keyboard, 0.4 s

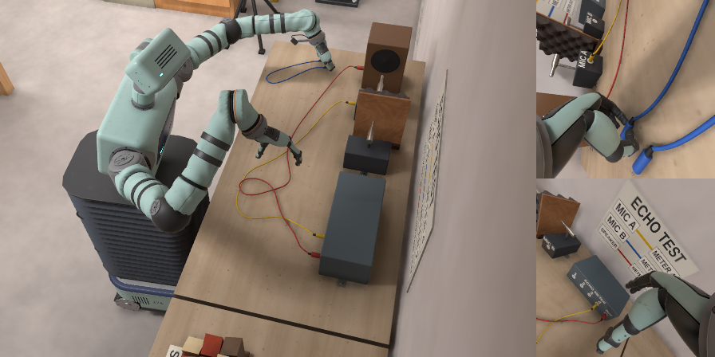R -2 1042 877, 0 100 0, 99 0 -16, 81, tips 13 -10 103, 18 89 104, 3 90 105. L 196 1386 1613, 32 93 20, -42 -6 91, 3, tips 14 -26 91, 15 -48 92, 5 -37 62. Base. Camera 1387, -2 79 61, 100 3 0

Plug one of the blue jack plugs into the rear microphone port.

L> r26 s2 e2 x3 thumb 1 -6 -1 index 1 5 -1 middle 0 0 -4
